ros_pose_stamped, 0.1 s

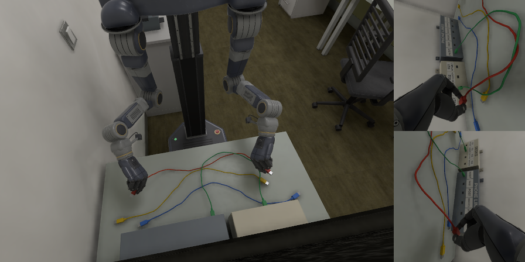R 504 -300 97, 52 -38 -76, 61 79 2, 3, tips 15 34 124, 16 59 126, 7 45 63, -10 43 56, -22 42 51. L 517 220 100, 56 34 -75, -54 84 -2, 4, tips 15 -33 124, 16 -59 125, 7 -45 64, -10 -42 57, -22 -41 52. Base. Camera 739 -53 812, -53 4 -84, 17 98 -6
right_pose: {position: {x: 0.5042, y: -0.2997, z: 0.0971}, orientation: {x: 0.303, y: 0.888, z: -0.104, w: 0.330}}
right_gripper: {position: 0.0031}
right_thumb: {thumb_x: 0.0147, thumb_y: 0.0341, thumb_z: 0.1245}
right_index: {index_x: 0.0156, index_y: 0.0592, index_z: 0.1257}
right_middle: {middle_x: 0.0067, middle_y: 0.0451, middle_z: 0.0630}
right_ring: {ring_x: -0.0100, ring_y: 0.0429, ring_z: 0.0564}
right_little: {little_x: -0.0219, little_y: 0.0417, little_z: 0.0513}
left_pose: {position: {x: 0.5175, y: 0.2199, z: 0.0998}, orientation: {x: -0.268, y: 0.897, z: 0.090, w: 0.338}}
left_gripper: {position: 0.0036}
left_thumb: {thumb_x: 0.0151, thumb_y: -0.0331, thumb_z: 0.1243}
left_index: {index_x: 0.0157, index_y: -0.0587, index_z: 0.1253}
left_middle: {middle_x: 0.0069, middle_y: -0.0447, middle_z: 0.0640}
left_ring: {ring_x: -0.0104, ring_y: -0.0421, ring_z: 0.0572}
left_little: {little_x: -0.0217, little_y: -0.0413, little_z: 0.0521}
base: {forward: 0.0000, left: 0.0000, turn_left: 0.000}

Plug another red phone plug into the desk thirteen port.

right_pose: {position: {x: 0.5313, y: -0.2722, z: 0.1004}, orientation: {x: 0.236, y: 0.909, z: -0.069, w: 0.338}}
right_gripper: {position: 0.0000}
right_thumb: {thumb_x: 0.0167, thumb_y: 0.0490, thumb_z: 0.1195}
right_index: {index_x: 0.0176, index_y: 0.0452, index_z: 0.1207}
right_middle: {middle_x: 0.0066, middle_y: 0.0452, middle_z: 0.0630}
right_ring: {ring_x: -0.0098, ring_y: 0.0432, ring_z: 0.0559}
right_little: {little_x: -0.0214, little_y: 0.0411, little_z: 0.0513}
left_pose: {position: {x: 0.5403, y: 0.1824, z: 0.1032}, orientation: {x: -0.207, y: 0.913, z: 0.062, w: 0.346}}
left_gripper: {position: 0.0000}
left_thumb: {thumb_x: 0.0152, thumb_y: -0.0415, thumb_z: 0.1218}
left_index: {index_x: 0.0168, index_y: -0.0511, index_z: 0.1229}
left_middle: {middle_x: 0.0069, middle_y: -0.0446, middle_z: 0.0639}
left_ring: {ring_x: -0.0105, ring_y: -0.0423, ring_z: 0.0570}
left_little: {little_x: -0.0211, little_y: -0.0405, little_z: 0.0527}
base: {forward: 0.0001, left: 0.0000, turn_left: 0.000}
